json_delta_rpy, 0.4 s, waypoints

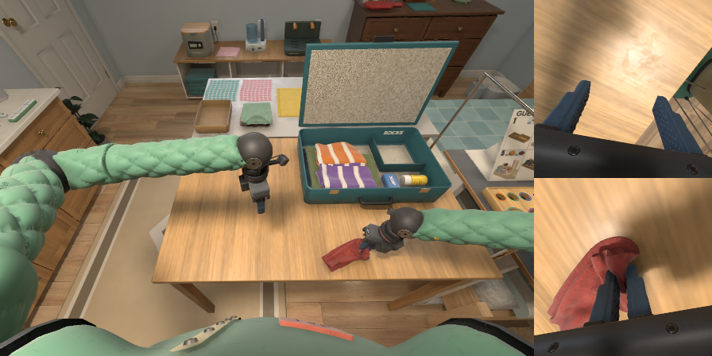R 433 -361 822, 5 23 -97, -20 -95 -23, 9. L 507 15 1022, 0 0 -100, -96 -27 0, 71. Base. Head 0 52. Camera 119 -21 1620, 62 1 -79, 0 -100 -1

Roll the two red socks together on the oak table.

{"right": {"position": {"x": 0.0, "y": 4.0, "z": 6.0}, "rotation": {"roll": -7.3, "pitch": 1.5, "yaw": 2.6}, "grip": 0.07}, "left": {"position": {"x": 0.4, "y": 0.2, "z": 0.3}}, "base": {"forward": -0.1, "left": 0.0, "turn_left": 0.0}}
